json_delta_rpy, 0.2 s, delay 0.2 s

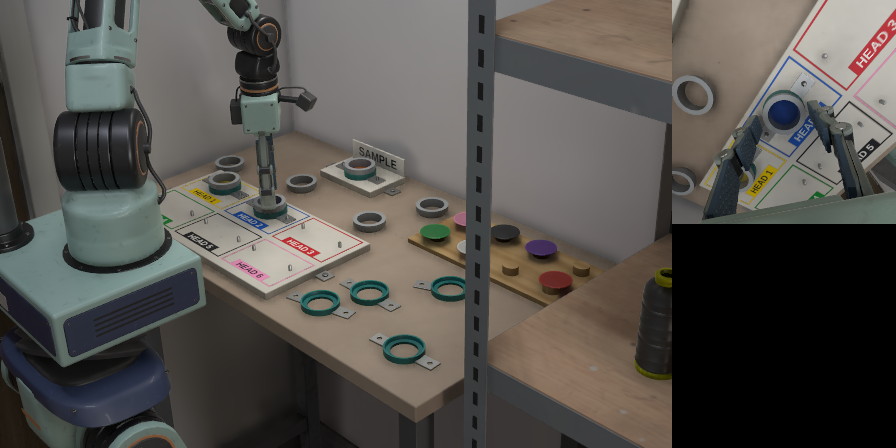R 414 188 60, 1 0 -100, -61 -79 0, 64. Base. Camera -537 -1224 876, 54 70 -47, 77 -63 -5

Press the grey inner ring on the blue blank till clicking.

{"arm": {"position": {"x": -0.1, "y": 0.1, "z": 0.3}, "grip": 0.26}}
